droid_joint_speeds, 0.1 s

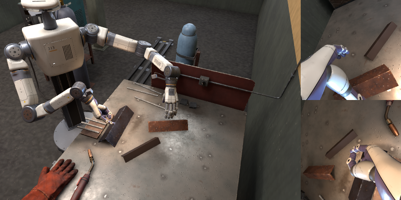R joints 38 9 -47 107 25 -83 130, 546 97 196, 19 88 -44, 62 -45 -64, 0, tips 33 78 94, 29 110 121, 5 41 64, -10 38 59, -22 37 55. L joints 62 52 -54 64 92 -62 -25, 666 378 165, -6 -14 -99, -88 47 -1, 96, tips 15 18 119, 21 -112 120, 4 -113 121, -13 -113 118, -28 -111 97. Torso joints 636. Base. Camera 1371 -238 1091, -60 43 -68, 57 82 2

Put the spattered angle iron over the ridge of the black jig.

[-0.02, -0.51, -0.10, -0.55, -0.13, 0.37, 0.42, 1.00, 0.000, 0.000, 0.000, 0.000, 0.000, 0.000, 0.000, 0.000, 0.000, 0.000, 0.000, 0.000, 0.000, 0.000, 0.000, -0.07, -0.19, 0.07, -0.58, 0.21, -0.03, -0.58, 0.00, 0.000, 0.000, 0.000, 0.000, 0.000, 0.000, 0.000, 0.000, 0.000, 0.000, 0.000, 0.000, 0.000, 0.000, 0.000, 0.003, 0.000, 0.000, 0.00]
